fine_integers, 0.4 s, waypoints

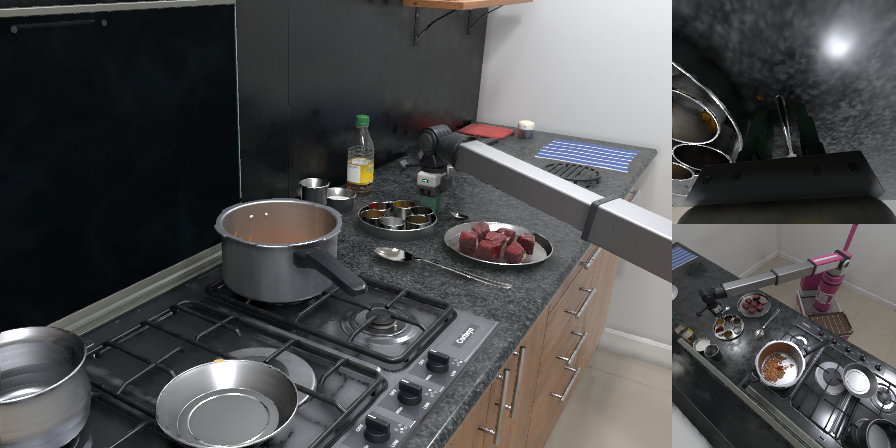R 483 -1104 14, 0 1 -100, -68 -73 -1, 30. Camera 1086 437 622, -20 -90 -38, -98 21 3
48323,-110390,1400,-29128,11481,101,3038

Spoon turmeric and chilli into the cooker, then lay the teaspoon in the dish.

48339,-110269,880,-29169,11351,100,3038
